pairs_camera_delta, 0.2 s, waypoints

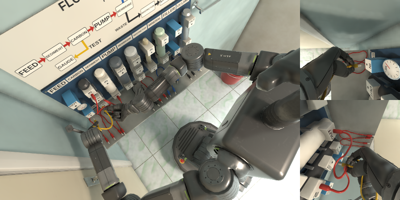R -219 51 822, -100 2 4, 5 46 89, 6, tips 16 35 124, 24 56 126, 6 56 126, -10 43 56, -22 42 51. L -292 134 879, 1 -50 87, 41 -79 -46, 5, tips 15 -35 124, 23 -54 126, 6 -56 125, -10 -43 56, -22 -42 51. Base. Camera 972, -11 -36 -92

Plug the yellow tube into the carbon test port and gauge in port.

R: position x=-4 y=-4 z=+1 rotation rx=-0.1 ry=+0.0 rz=+0.0 grip=-6 thumb thumb_x=+0 thumb_y=+14 thumb_z=-5 index index_x=-1 index_y=-6 index_z=-2 middle middle_x=+0 middle_y=-8 middle_z=-4 ring ring_x=+0 ring_y=-1 ring_z=+0 little little_x=+1 little_y=-1 little_z=+1 | L: position x=+0 y=+0 z=+0 rotation rx=+0.1 ry=-0.1 rz=+0.0 grip=-5 thumb thumb_x=+2 thumb_y=-18 thumb_z=-7 index index_x=-2 index_y=+10 index_z=-4 middle middle_x=+0 middle_y=+8 middle_z=-4 ring ring_x=+0 ring_y=+0 ring_z=+0 little little_x=+0 little_y=+0 little_z=+0 | base forward=+0 left=+0 turn_left=+0.0
